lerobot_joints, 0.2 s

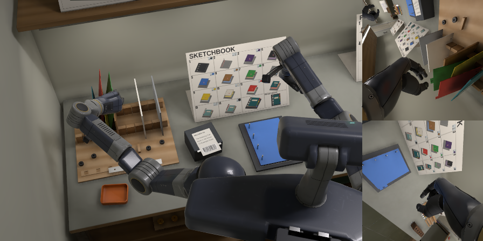R joints -23 90 -44 25 22 -99 -15, 621 19 290, -10 -65 -75, 73 47 -50, 9, tips 15 30 124, 15 64 126, 6 44 74, -10 40 66, -21 39 60. L joints 70 64 -6 42 64 -89 -153, 487 697 235, 78 42 -47, -37 91 20, 11, tips 15 -33 124, 24 -60 125, 6 -60 125, -10 -40 66, -22 -39 59. Torso joints 602. Base. Camera -494 141 1422, 61 18 -77, 23 -97 -4
{"right_j1.pos": -22.8, "right_j2.pos": 89.8, "right_j3.pos": -43.8, "right_j4.pos": 25.1, "right_j5.pos": 21.9, "right_j6.pos": -99.1, "right_j7.pos": -14.6, "right_grip.pos": 10, "right_thumb_x.pos": 14.9, "right_thumb_y.pos": 29.6, "right_thumb_z.pos": 124.2, "right_index_x.pos": 15.2, "right_index_y.pos": 63.6, "right_index_z.pos": 125.5, "right_middle_x.pos": 6.4, "right_middle_y.pos": 43.8, "right_middle_z.pos": 74.1, "right_ring_x.pos": -9.6, "right_ring_y.pos": 40.0, "right_ring_z.pos": 66.2, "right_little_x.pos": -21.3, "right_little_y.pos": 39.3, "right_little_z.pos": 59.6, "left_j1.pos": 69.6, "left_j2.pos": 63.7, "left_j3.pos": -6.3, "left_j4.pos": 42.1, "left_j5.pos": 64.4, "left_j6.pos": -88.9, "left_j7.pos": -153.1, "left_grip.pos": 12, "left_thumb_x.pos": 15.2, "left_thumb_y.pos": -33.4, "left_thumb_z.pos": 124.1, "left_index_x.pos": 23.5, "left_index_y.pos": -59.7, "left_index_z.pos": 125.4, "left_middle_x.pos": 5.8, "left_middle_y.pos": -60.0, "left_middle_z.pos": 125.1, "left_ring_x.pos": -9.7, "left_ring_y.pos": -40.4, "left_ring_z.pos": 65.8, "left_little_x.pos": -21.5, "left_little_y.pos": -38.8, "left_little_z.pos": 59.3, "t1.pos": 601.7, "forward.pos": 0.0, "left.pos": 0.0, "turn_left.pos": 0.0}

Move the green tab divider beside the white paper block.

{"right_j1.pos": -22.8, "right_j2.pos": 89.8, "right_j3.pos": -43.8, "right_j4.pos": 25.1, "right_j5.pos": 21.9, "right_j6.pos": -99.1, "right_j7.pos": -14.6, "right_grip.pos": 9, "right_thumb_x.pos": 14.9, "right_thumb_y.pos": 29.9, "right_thumb_z.pos": 124.2, "right_index_x.pos": 15.5, "right_index_y.pos": 63.7, "right_index_z.pos": 125.7, "right_middle_x.pos": 6.4, "right_middle_y.pos": 43.7, "right_middle_z.pos": 74.1, "right_ring_x.pos": -9.6, "right_ring_y.pos": 40.0, "right_ring_z.pos": 65.8, "right_little_x.pos": -21.1, "right_little_y.pos": 39.3, "right_little_z.pos": 59.7, "left_j1.pos": 69.3, "left_j2.pos": 62.5, "left_j3.pos": -6.4, "left_j4.pos": 43.2, "left_j5.pos": 64.2, "left_j6.pos": -88.6, "left_j7.pos": -153.3, "left_grip.pos": 12, "left_thumb_x.pos": 15.1, "left_thumb_y.pos": -33.3, "left_thumb_z.pos": 124.0, "left_index_x.pos": 23.3, "left_index_y.pos": -59.5, "left_index_z.pos": 125.2, "left_middle_x.pos": 5.4, "left_middle_y.pos": -59.9, "left_middle_z.pos": 125.2, "left_ring_x.pos": -9.8, "left_ring_y.pos": -40.4, "left_ring_z.pos": 65.9, "left_little_x.pos": -20.8, "left_little_y.pos": -39.5, "left_little_z.pos": 59.4, "t1.pos": 601.7, "forward.pos": 0.1, "left.pos": -0.2, "turn_left.pos": 0.0}
